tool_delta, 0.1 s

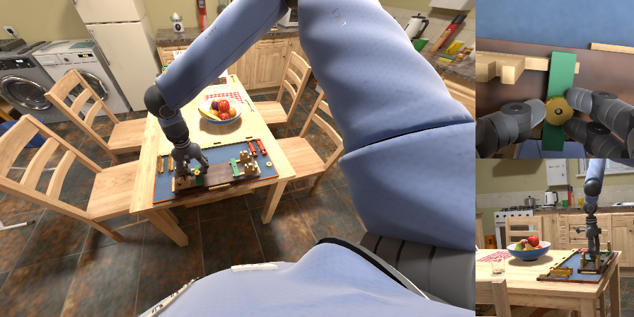R -189 583 421, 7 100 2, 95 -7 29, 16, tips 0 -20 176, 15 20 177, -15 18 177. Base. Camera 670, 0 76 65, 100 0 0

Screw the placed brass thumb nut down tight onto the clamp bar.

R501500499500498529485t500519491i500487495m500487495 B500500500
